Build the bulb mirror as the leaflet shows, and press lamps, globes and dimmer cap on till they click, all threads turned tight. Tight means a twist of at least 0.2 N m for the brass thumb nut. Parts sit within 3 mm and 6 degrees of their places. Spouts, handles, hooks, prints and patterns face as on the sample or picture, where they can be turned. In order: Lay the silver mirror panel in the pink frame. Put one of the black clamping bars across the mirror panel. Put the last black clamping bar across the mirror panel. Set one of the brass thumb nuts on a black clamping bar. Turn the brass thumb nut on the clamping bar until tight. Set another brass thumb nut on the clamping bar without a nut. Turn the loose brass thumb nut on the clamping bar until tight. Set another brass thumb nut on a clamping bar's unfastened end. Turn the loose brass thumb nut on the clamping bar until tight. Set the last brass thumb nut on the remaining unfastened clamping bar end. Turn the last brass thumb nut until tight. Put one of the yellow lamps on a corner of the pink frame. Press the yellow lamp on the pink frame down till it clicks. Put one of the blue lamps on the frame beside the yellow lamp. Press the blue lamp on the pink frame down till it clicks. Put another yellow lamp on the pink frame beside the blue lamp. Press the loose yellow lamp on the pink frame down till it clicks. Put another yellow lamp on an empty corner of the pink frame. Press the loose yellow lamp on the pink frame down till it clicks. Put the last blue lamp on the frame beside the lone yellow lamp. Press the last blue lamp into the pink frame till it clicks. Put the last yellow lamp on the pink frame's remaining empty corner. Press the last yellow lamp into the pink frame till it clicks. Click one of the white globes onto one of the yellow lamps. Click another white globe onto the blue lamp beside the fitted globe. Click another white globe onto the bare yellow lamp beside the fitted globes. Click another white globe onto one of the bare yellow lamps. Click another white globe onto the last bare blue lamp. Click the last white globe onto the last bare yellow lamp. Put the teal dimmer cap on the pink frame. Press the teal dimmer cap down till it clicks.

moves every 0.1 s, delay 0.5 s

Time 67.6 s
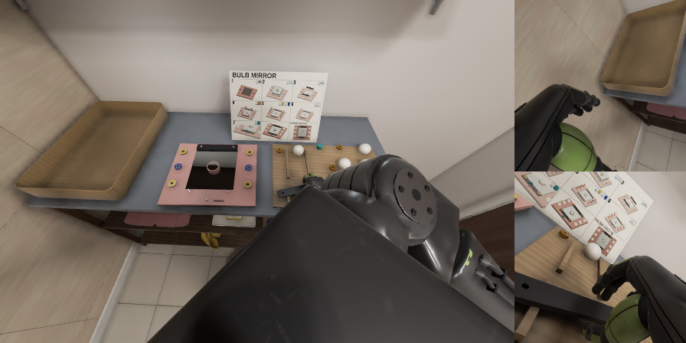C555 R548643332504589545507455589042t516518625i523575625m506574625r490541561l478540555e596586237 L378542261500600500569501428096t515512623i521394624m504394625r487393622l472396602e382530179 E456555

hold
R501500501497500500500l500500501
R501500501493500501500
R501501501490499501500l500499501
R500501501488499501500
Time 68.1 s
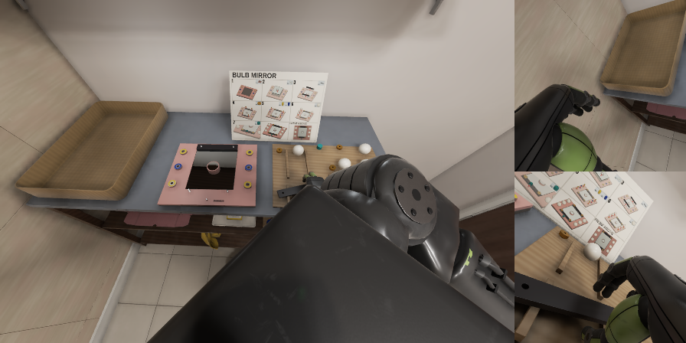C555 R548643332504589545507455589047t515516624i523577625m506577625r490540565l478540557e596586237 L378542261500600500569501428096t515512623i521394624m504394625r487393622l472396602e382530179 E456555

R500501500486499501500e512495523
R500502500486499501500
R500501500487500501500e510496523
R500501500487500501500e508496524
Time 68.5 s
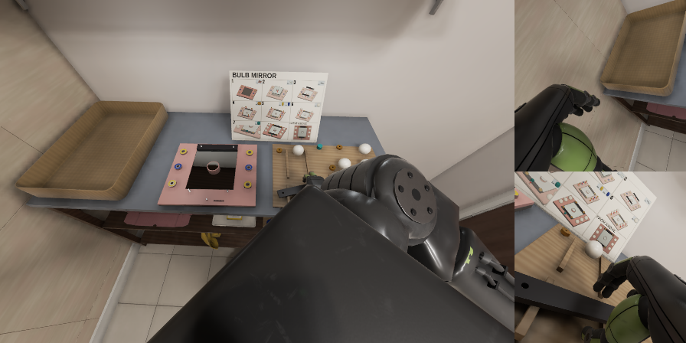C555 R548643332503591540507459591047t515516624i523577625m506577625r490540566l479540559e598585240 L378542261500600500569501428096t515512623i521394624m504394625r487393622l472396602e382530179 E456555

R500503500487499501500e506498520
R500504499488499501500m500497500e502502513
R500502500492500500500m500497500e500504507
R500499500m500499500
